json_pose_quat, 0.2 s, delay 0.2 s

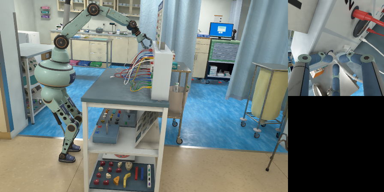R 715 155 1100, 67 1 -74, -74 -1 -67, 19, tips 0 -17 132, 15 9 133, -15 9 132. Base. Camera 667 -1878 1336, 2 94 -33, 100 1 7
{"arm": {"position": [0.715, 0.155, 1.100], "rotation": [0.259, -0.663, 0.656, -0.253], "gripper": 0.019, "thumb": [0.000, -0.017, 0.132], "index": [0.015, 0.009, 0.133], "middle": [-0.015, 0.009, 0.132]}, "base": [0.000, 0.000, 0.000]}

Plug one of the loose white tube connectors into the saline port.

{"arm": {"position": [0.713, 0.155, 1.101], "gripper": 0.021, "thumb": [0.000, -0.019, 0.133], "middle": [-0.016, 0.009, 0.132]}}
